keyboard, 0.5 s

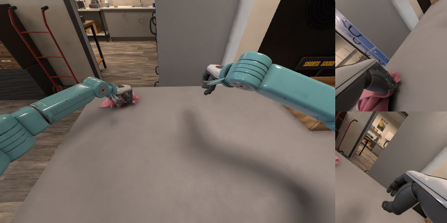R 151 285 443, -10 94 33, 0 -34 94, 25, tips 15 27 124, 21 67 126, 5 67 125. L -201 440 551, 8 98 19, -38 21 -90, 0, tips 11 -46 124, 21 -44 123, 1 -52 126. Base. Head 0 43. Camera 1284, 0 68 73, 100 0 0

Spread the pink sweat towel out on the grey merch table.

R> x1 L> a2 r26 s8 k1 q4 j1
